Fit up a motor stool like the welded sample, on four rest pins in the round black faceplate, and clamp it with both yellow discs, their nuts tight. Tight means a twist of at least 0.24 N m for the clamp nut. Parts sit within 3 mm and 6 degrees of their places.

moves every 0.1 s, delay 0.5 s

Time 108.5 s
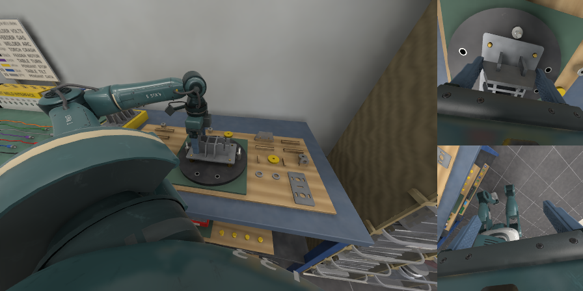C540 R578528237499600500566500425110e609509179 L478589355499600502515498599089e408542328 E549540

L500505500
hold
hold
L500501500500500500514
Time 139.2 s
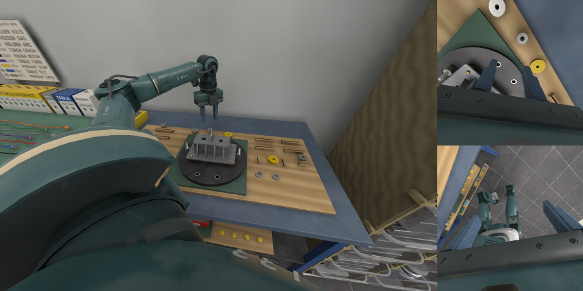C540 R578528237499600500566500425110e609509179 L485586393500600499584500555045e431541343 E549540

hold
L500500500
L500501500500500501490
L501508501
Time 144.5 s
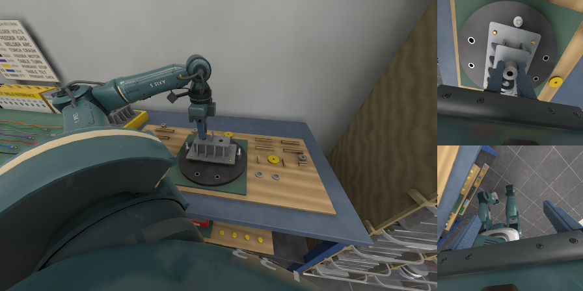C540 R578528237499600500566500425110e609509179 L482580354499600499515501599023e413541332 E549540

L500503500
L500503500
L500502500
hold
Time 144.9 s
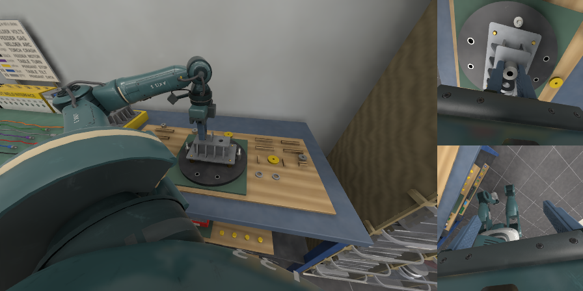C540 R578528237499600500566500425110e609509179 L482581354499600500515500599023e413541332 E549540

hold
L500501500500500500515
L500501500500500500512
hold
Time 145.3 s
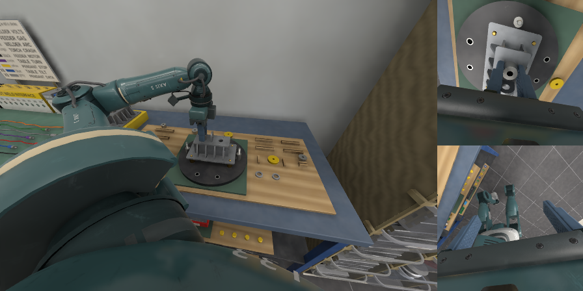C540 R578528237499600500566500425110e609509179 L482582354498600500515500599023e413542332 E549540

hold
hold
hold
L500486500
L498474503500498500500
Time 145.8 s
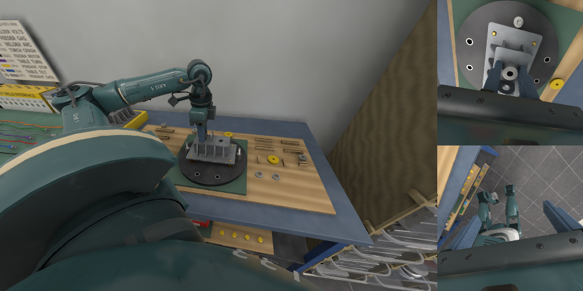C540 R578528237499600500566500425110e609509179 L482582354499600500515500599033e413542331 E549540

L486474516500488500500
L471484529500478500506
L460498539500470500500
Re500500501 L457510542500467500500e487504488
L455516544501466501500e490505490
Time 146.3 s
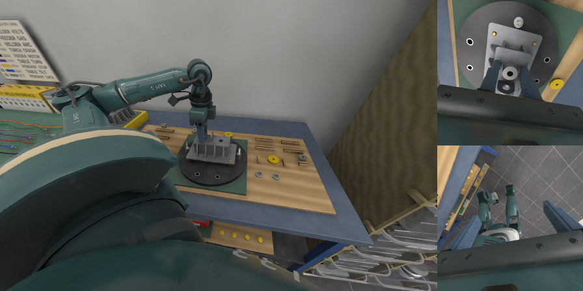C540 R578528237499600500566500425110e609509179 L482580354499600500515500599035e413541332 E549540

L456517544501466501500
L455517544501466501500
L455516544501466500500
L455516544501466500505
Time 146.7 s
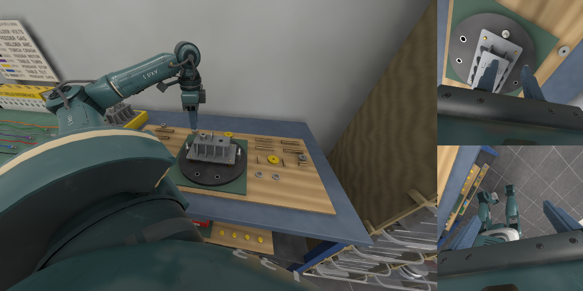C540 R578528237499600500566500425110e609509179 L472573364499600500488500599041e410541329 E549540

L456516544501466501503
L456516545502466501500
L457518543502467501500
L464522535501473501500
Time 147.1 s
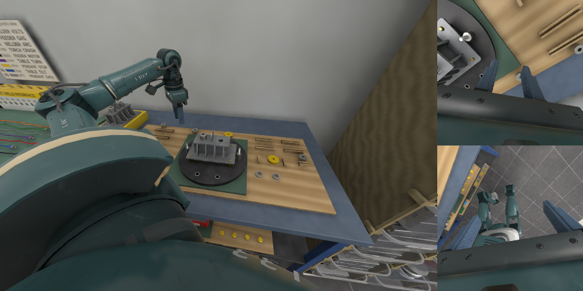C540 R578528237499600500566500425110e609509179 L455579380499600499447501585041e407542326 E549540

L474526526501480501500
L486528515501489501504
L495526506
L500516501
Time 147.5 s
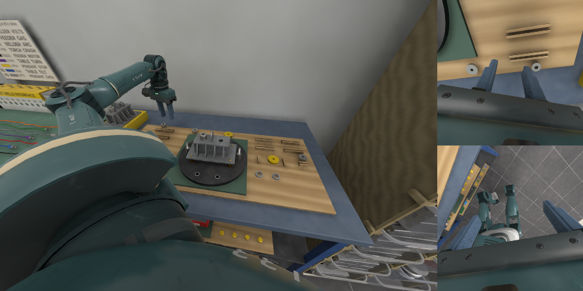C540 R578528237499600500566500425110e609509179 L434586400500600499410501544044e411542330 E549540

L501506500501500501497
hold
hold
hold
